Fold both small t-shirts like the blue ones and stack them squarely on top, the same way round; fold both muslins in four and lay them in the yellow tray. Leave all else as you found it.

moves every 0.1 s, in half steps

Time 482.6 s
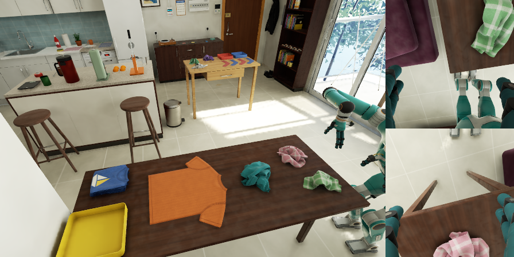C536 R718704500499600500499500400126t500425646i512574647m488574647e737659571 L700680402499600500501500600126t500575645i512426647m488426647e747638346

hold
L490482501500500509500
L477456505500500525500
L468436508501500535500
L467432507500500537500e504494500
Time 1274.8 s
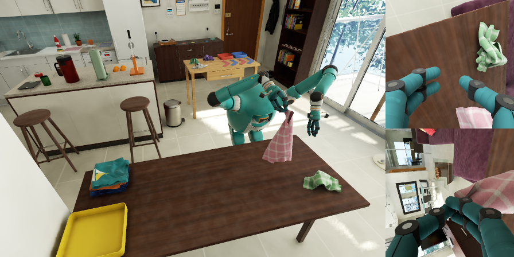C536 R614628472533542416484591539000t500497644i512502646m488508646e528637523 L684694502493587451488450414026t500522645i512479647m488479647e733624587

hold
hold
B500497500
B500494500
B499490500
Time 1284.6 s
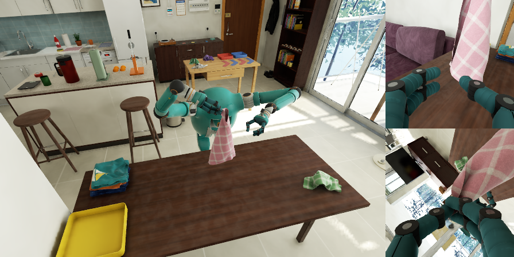C536 R527618460587547486468575558000t500497644i512502646m488508646e445646508 L578669482433521428427500568026t500522645i512479647m488479647e674656572

R498500499504494497500
hold
hold
hold
hold
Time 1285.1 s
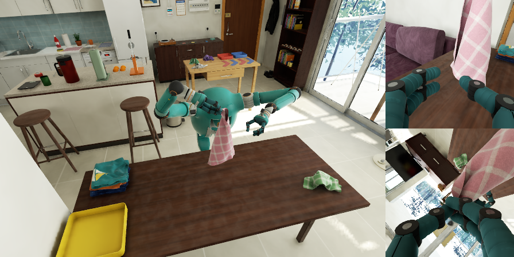C536 R527618460588547488468575558000t500497644i512502646m488508646e446646507 L578669482433521429427500568026t500522645i512479647m488479647e674656572

hold
hold
hold
hold
hold
hold
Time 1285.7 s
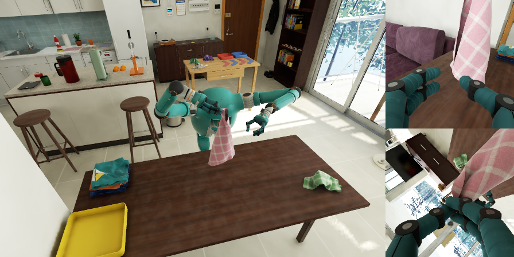C536 R527618460588547488468575558000t500497644i512502646m488508646e446646507 L578669482433521428427500568026t500522645i512479647m488479647e674656572

hold
hold
hold
hold
hold
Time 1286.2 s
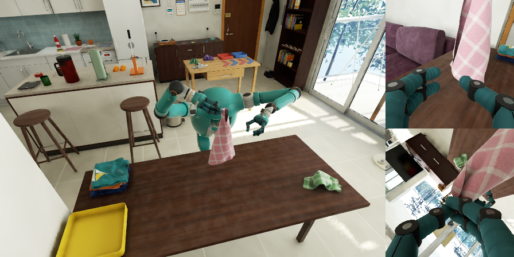C536 R527618460588547488468575558000t500497644i512502646m488508646e446646507 L578669482433521428427500568026t500522645i512479647m488479647e674656572

hold
hold
hold
hold
hold
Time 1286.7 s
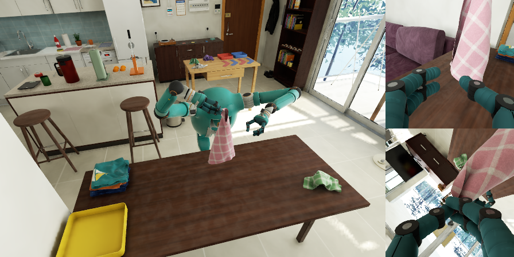C536 R527618460588547488468575558000t500497644i512502646m488508646e446646507 L578669482433521428427500568026t500522645i512479647m488479647e674656572

hold
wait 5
Le504514497
Le504524493
Le504526493
Le504526493
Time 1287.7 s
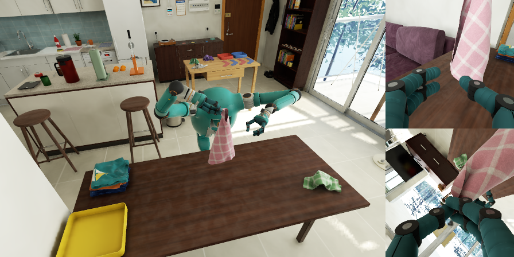C536 R527618460588547488468575558000t500497644i512502646m488508646e446646507 L578669482433521428427500568026t500522645i512479647m488479647e675660571

Le503530490
R500498500 L498500499e504534489
L498502499500502500500e501534487
Le503534490
Le501540487
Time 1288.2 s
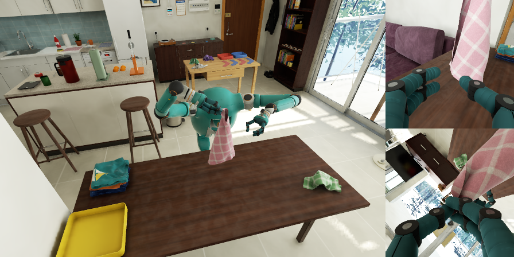C536 R527618460588547488468575558000t500497644i512502646m488508646e446646507 L578669482433521429427500569026t500522645i512479647m488479647e676669569

L499500502e501544485
Re501502498 L499500502e498548483
Le496554482
Le490560476
L498502499501500498500e488564473
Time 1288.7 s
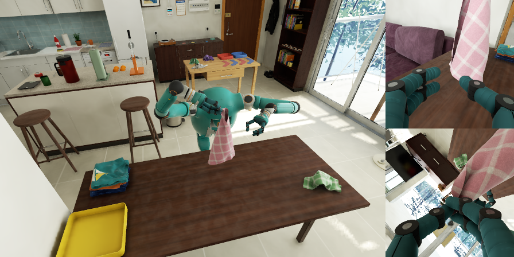C536 R527618460588547488468575558000t500497644i512502646m488508646e446646507 L578669482433521429427500569026t500522645i512479647m488479647e675683564

R499500502 L498502499501502498500e485562473
R497498519500496500500 L495506497499516497500e490540485
R492500535500494500500 L489512494501530498500
R491500541500492500500 L488510493500536500500
R492500544500490500500 L489510491500536500500
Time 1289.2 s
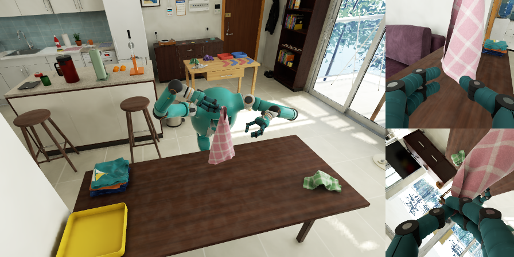C536 R526618466588547491466575557000t500497644i512502646m488508646e443647508 L576671481422522442441500580026t500522645i512479647m488479647e672693559

R492500544502490501500e491516500 L489512491501536498500
R492498544502490501500e496518495 L488512493499538497500
R491500541500490500500e493522496 L488512493498538499500
R492500544500490500500e492520498 L486512492500538500500
R492500544500492500500e496518495 L486512492501536498500
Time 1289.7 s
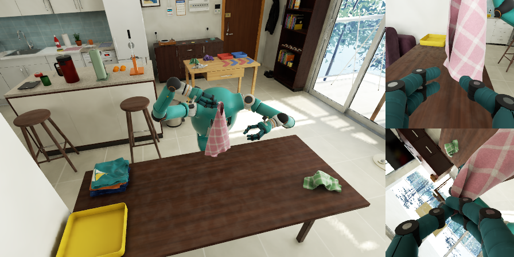C536 R524618478588547498461575553000t500497644i512502646m488508646e441652508 L572675480407523472471501596026t500522645i512479647m488479647e662702548

R491498541501492498500e495518497 L486512492499536497500
R491500541501490498500e494514499 L486512492499536497500
R492500544502490501500e496510500 L486512492501536498500
R492498544502490501500e500512496 L487512491501536498500
R492498544500490500500e500512496 L487512491501538498500
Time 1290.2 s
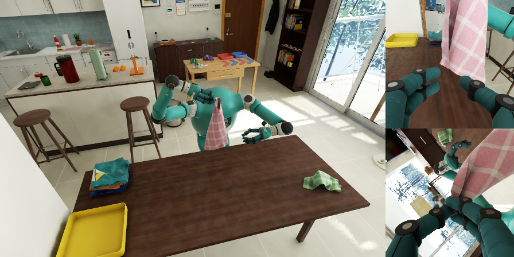C536 R521618490588547505457575551000t500497644i512502646m488508646e440655507 L568678478403525505505500600026t500522645i512479647m488479647e650703535

R490500543500490500500e500512496 L486512492499536497500
R491500541500492500500e504512493 L486512492499534497500
R495500525500494500500 L491506495501522498500
hold
hold
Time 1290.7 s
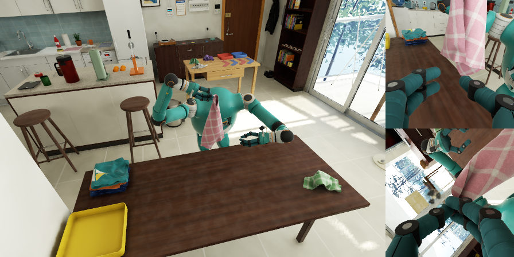C536 R519618497588547510454575548000t500497644i512502646m488508646e440658506 L566680477407526528529500596026t500522645i512479647m488479647e639698526

hold
hold
R500500500
hold
hold
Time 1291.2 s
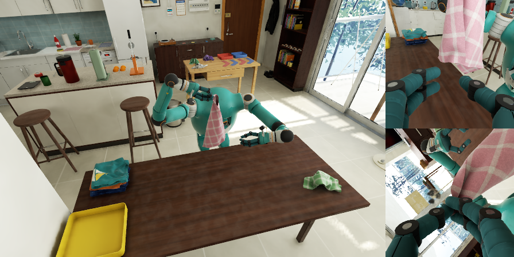C536 R520618498588547511454575548000t500497644i512502646m488508646e440658506 L566680477407526527528500596026t500522645i512479647m488479647e639698526

hold
hold
hold
hold
hold
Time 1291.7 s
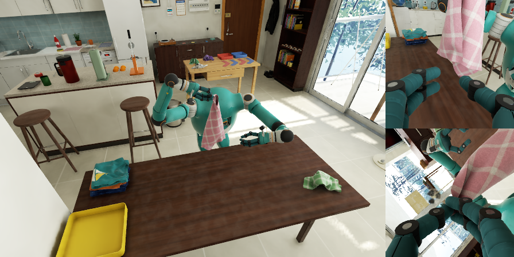C536 R520618498588547511454575548000t500497644i512502646m488508646e440658506 L566680477407526527528500596026t500522645i512479647m488479647e639699526

hold
hold
hold
hold
hold
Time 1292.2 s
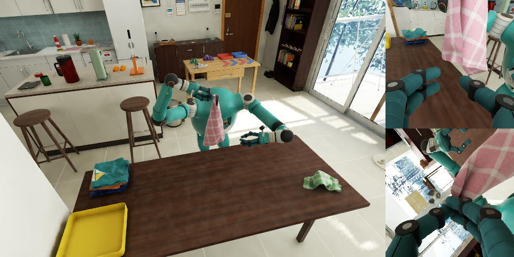C536 R520618498588547510454575548000t500497644i512502646m488508646e440658506 L566680477407526527528500596026t500522645i512479647m488479647e639699526

hold
hold
hold
hold
hold
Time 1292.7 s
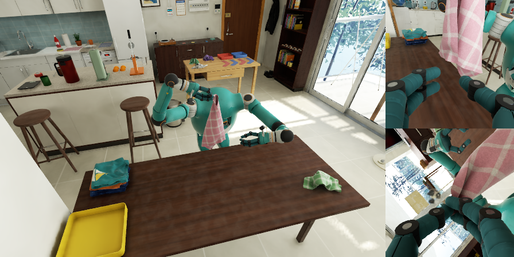C536 R520618498588547510454575548000t500497644i512502646m488508646e440658506 L566680477407526527528500596026t500522645i512479647m488479647e639699526

hold
hold
hold
hold
hold
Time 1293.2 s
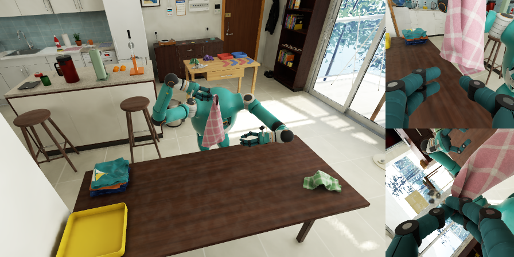C536 R520618498588547510454575548000t500497644i512502646m488508646e440658506 L566680477407526527528500596026t500522645i512479647m488479647e639699526

hold
hold
hold
hold
hold
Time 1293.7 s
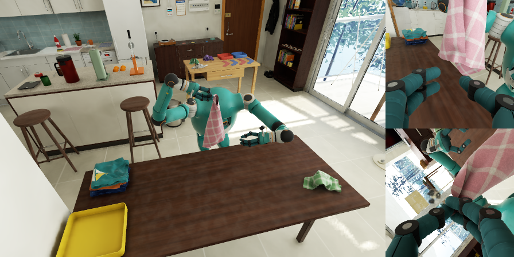C536 R520618498588547510454575548000t500497644i512502646m488508646e440658506 L566680477407526527528500596026t500522645i512479647m488479647e639699526

hold
hold
hold
hold
hold
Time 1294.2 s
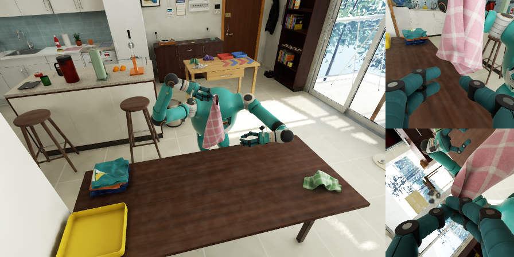C536 R520618498588547510454575548000t500497644i512502646m488508646e440658506 L566680477407526527528500596026t500522645i512479647m488479647e639699526

hold
hold
hold
hold
hold
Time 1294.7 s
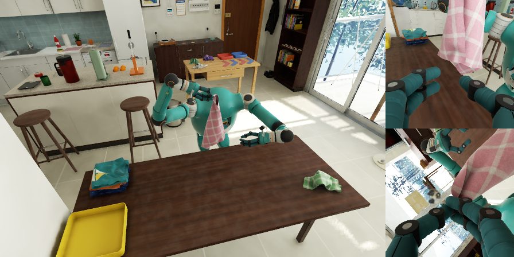C536 R520618498588547510454575548000t500497644i512502646m488508646e440658506 L566680477407526527528500596026t500522645i512479647m488479647e639699526

hold
hold
hold
hold
hold
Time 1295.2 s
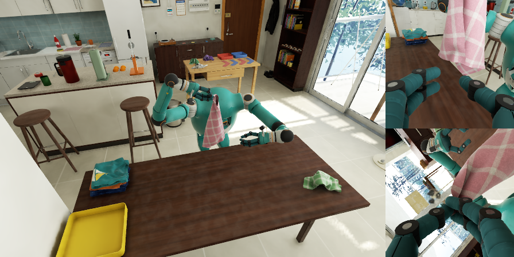C536 R520618498588547510454575548000t500497644i512502646m488508646e440658506 L566680477407526527528500596026t500522645i512479647m488479647e639699526

hold
hold
hold
hold
hold
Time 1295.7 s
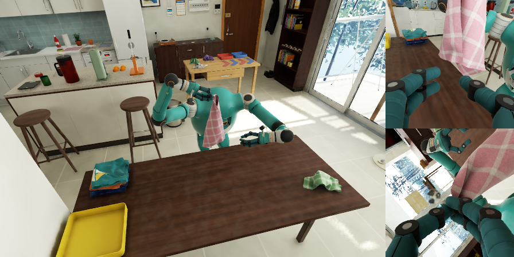C536 R520618498588547510454575548000t500497644i512502646m488508646e440658506 L566680477407526527528500596026t500522645i512479647m488479647e639699526

hold
hold
hold
hold
hold
hold
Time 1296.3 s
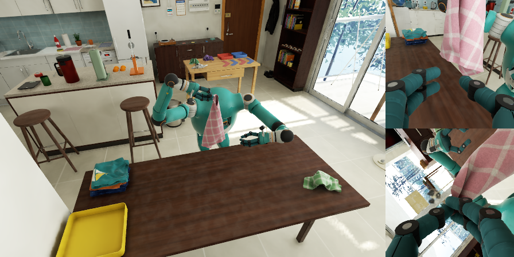C536 R520618498588547510454575548000t500497644i512502646m488508646e440658506 L566680477407526527528500596026t500522645i512479647m488479647e639699526

R503504486 L505504503499486497500
R508510473 L511510509498472495500
R511512467 L515512510498468495500
R509512466 L515512510500468496500
R508514465 L513512509501466494500
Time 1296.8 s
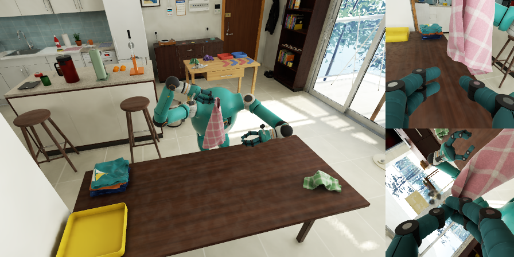C536 R521620491588547511454575548000t500497644i512502646m488508646e443659504 L568683479405530506507500600026t500522645i512479647m488479647e650703535

R509514466 L513510509501466494500
R509512466 L513510509498468495500
R508512468500502500500 L511514509498468495500
R508520468502504501500e501506498 L500516509501468494500
R506526469502506501500 L488518509503468495500e534482537
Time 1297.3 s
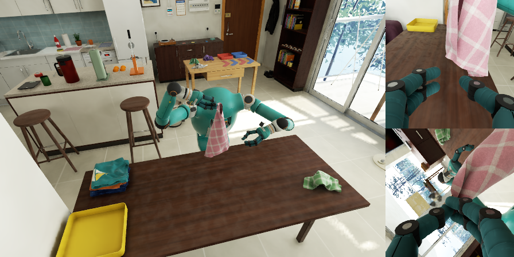C536 R524624482588547510454575549000t500497644i512502646m488508646e445661502 L571686481409535477476500597026t500522645i512479647m488479647e662703547

R506528469503508499500 L483520511502468496500
R507528470503508499500 L483520511502468496500
R507530470502508501500 L483522511503468495500
R507530470502508501500 L483520511503466495500
R506530472504508500500 L483520511502466496500
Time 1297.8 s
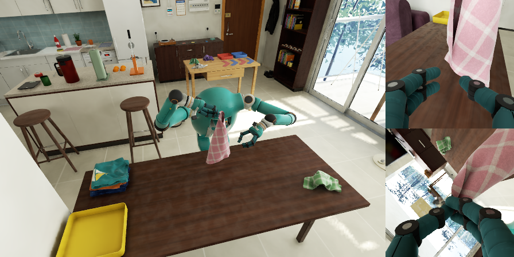C536 R526632474588547505458573553000t500497644i512502646m488508646e444665502 L566692483422540452448500585026t500522645i512479647m488479647e668696553

R506528473504508500500 L485518510502470496500
R505516482 L490510506501482498500
R501506494
L500500500500498500500
hold
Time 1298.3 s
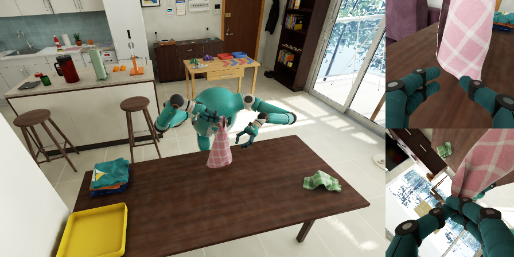C536 R527635470588547503460572556000t500497644i512502646m488508646e444667501 L564694484430541442436500577026t500522645i512479647m488479647e667696552

hold
hold
hold
hold
hold
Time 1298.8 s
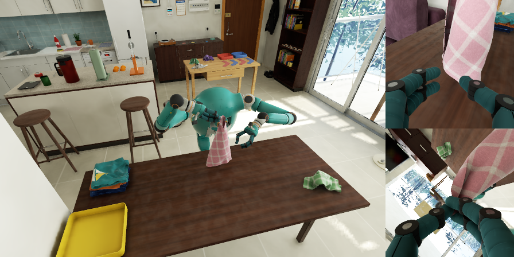C536 R527635470588547503460572556000t500497644i512502646m488508646e444667501 L564694484430541442436500577026t500522645i512479647m488479647e667696552

hold
hold
hold
hold
hold
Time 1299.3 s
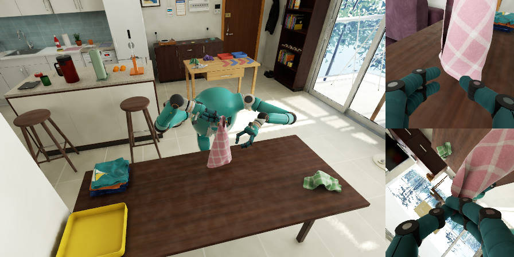C536 R527635470588547503460572556000t500497644i512502646m488508646e444667501 L564694484430541442436500577026t500522645i512479647m488479647e667696552

hold
hold
hold
hold
hold
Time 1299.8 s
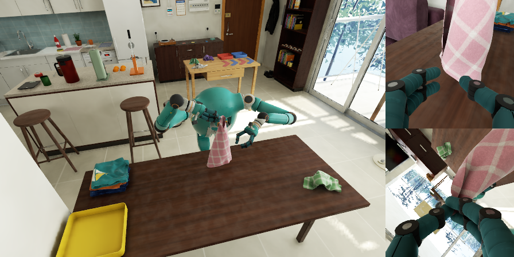C536 R527635470588547503460572556000t500497644i512502646m488508646e444667501 L564694484430541442436500577026t500522645i512479647m488479647e667696552

hold
hold
hold
hold
hold
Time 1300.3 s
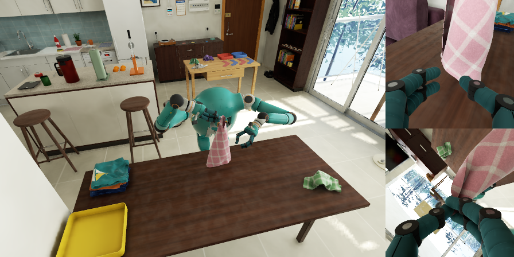C536 R527635470588547503460572556000t500497644i512502646m488508646e444667501 L564694484430541442436500577026t500522645i512479647m488479647e667696552

hold
hold
hold
hold
hold
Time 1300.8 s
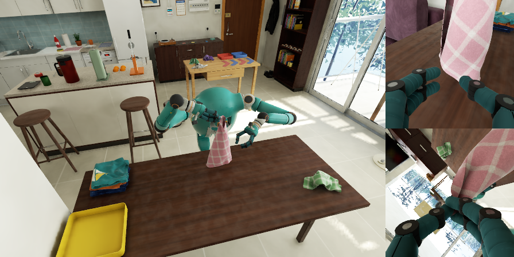C536 R527635470588547503460572556000t500497644i512502646m488508646e444667501 L564694484430541442436500577026t500522645i512479647m488479647e667696552

hold
hold
hold
hold
hold
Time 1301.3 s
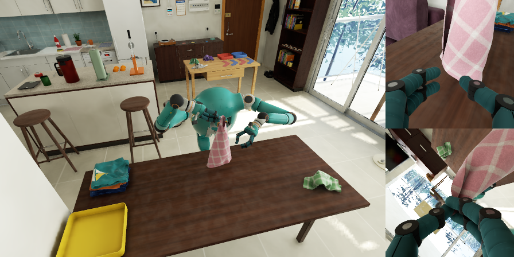C536 R527635470588547503460572556000t500497644i512502646m488508646e444667501 L564694484430541442436500577026t500522645i512479647m488479647e667696552

hold
hold
R480516498500504504500
R462534495500510509500
R453542495500512512500 L500500500
